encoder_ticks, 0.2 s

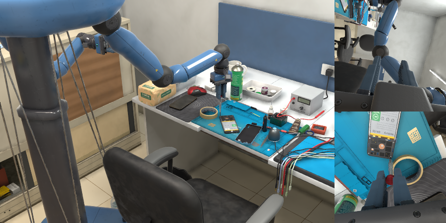R joints 49 32 72 0 -103 -83, 435 -619 875, 0 0 -100, -57 82 0, 16. L joints -14 22 87 92 -96 19, 472 -111 1097, -35 -94 -1, -1 0 100, 35. Torso joints 686. Base. Camera -1325 -737 1774, 85 19 -49, 19 -98 -4
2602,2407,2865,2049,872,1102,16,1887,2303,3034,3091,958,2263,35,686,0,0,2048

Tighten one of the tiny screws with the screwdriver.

2603,2406,2857,2048,882,1351,0,1885,2305,3032,3090,959,2264,35,686,0,0,2048
